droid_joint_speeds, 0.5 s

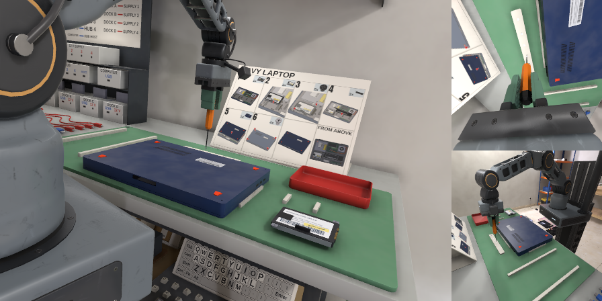R joints -21 53 57 0 71 -77, 620 216 153, 0 0 -100, -99 -14 0, 18. Torso joints 540. Base. Camera -5 -317 257, 77 57 -27, 62 -78 12

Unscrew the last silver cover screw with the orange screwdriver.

[0.00, 0.02, 0.03, 0.00, -0.05, 0.00, 0.91, 0.000, 0.000, 0.000, 0.000]
